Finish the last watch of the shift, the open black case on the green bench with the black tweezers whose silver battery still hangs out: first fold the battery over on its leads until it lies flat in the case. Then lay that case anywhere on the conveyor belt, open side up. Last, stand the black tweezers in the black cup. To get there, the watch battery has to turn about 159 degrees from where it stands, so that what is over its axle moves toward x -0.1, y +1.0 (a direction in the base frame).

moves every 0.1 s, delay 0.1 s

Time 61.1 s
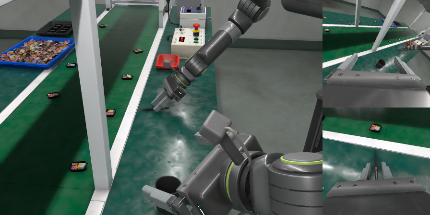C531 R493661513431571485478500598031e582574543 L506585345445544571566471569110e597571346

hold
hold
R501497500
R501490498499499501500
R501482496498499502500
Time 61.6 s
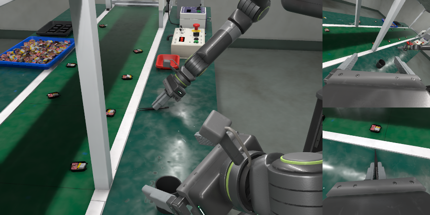C531 R493660513431571485478500598009e582574544 L506585345445544571566471569110e597571346

R501475490495502502500
R501471483491506501500
R502472478487509499500
R502476475485510498500
R502479474485511498500
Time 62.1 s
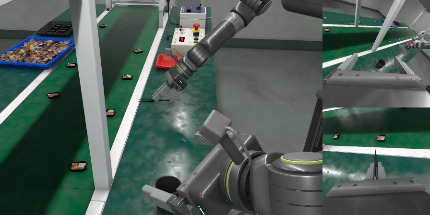C531 R494646504429568480488516598009e585569548 L506585345445544571566471569110e597571346

R502481473485511497500
R502483473485511497500
R502484474486511496500
R502486474486511495500
R502487474485511495500
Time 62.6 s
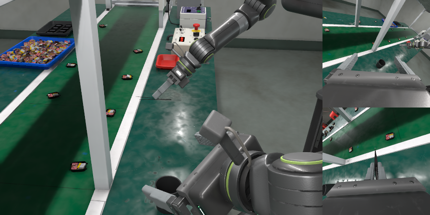C531 R494637490429567477511542590009e587572544 L506585345445544571566471569110e597571346

R503488473485511495500
R503488473485510495500
R503489474485510495500
R502490474485510494500
R502490473486509493500
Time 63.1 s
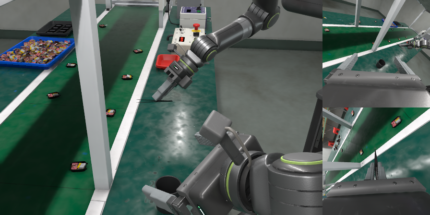C531 R496631475431567472533564570009e589578536 L506585345445544571566471569110e597571346

R503490473486509493500
R503491472485509492500
R503491472485509492500
R503492472486509491500
R503492471486508491500
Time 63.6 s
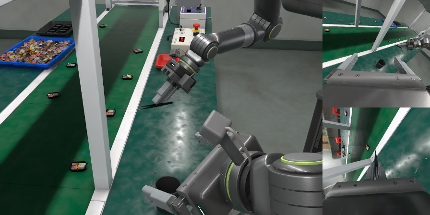C531 R497626459436569465554572543009e589585526 L506585345445544571566471569110e597571346

R503492470486508490500
R503493471487508490500
R503493470487507489500
R504493468486506488500
R504494467487506488500
